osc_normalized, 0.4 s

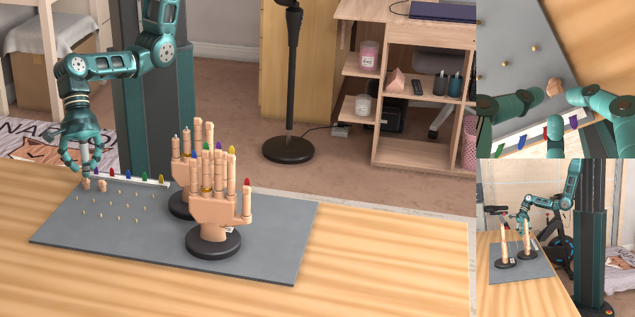R 246 -370 918, 0 0 -100, -98 20 1, 27, tips 0 -22 152, 19 11 152, -18 11 152. Base. Camera 1778 -823 1792, -76 44 -48, 50 87 1

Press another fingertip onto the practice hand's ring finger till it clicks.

[0.009, 0.004, -0.069, -0.005, -0.014, 0.034, 0.63, 0.000, 0.000, 0.000, 0.000, 0.000, 0.000, 0.000, 0.000, 0.000, 0.000, 0.000, 0.000]
